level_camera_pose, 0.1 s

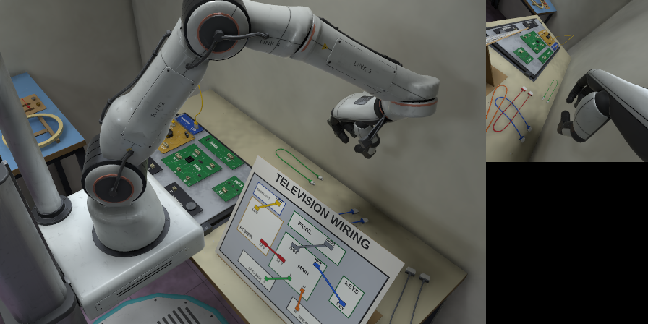R 281 709 842, 19 96 19, -60 -4 80, 10, tips 24 44 154, 25 90 157, 9 61 106, -14 57 94, -30 56 84. Base. Camera 967, 0 67 74, 100 0 0
R570677461519596519440496580010t500500500i500500500m500500500r500500500l500500500 B500500500

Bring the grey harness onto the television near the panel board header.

R577675456521597516442499582010r500501500l500500499
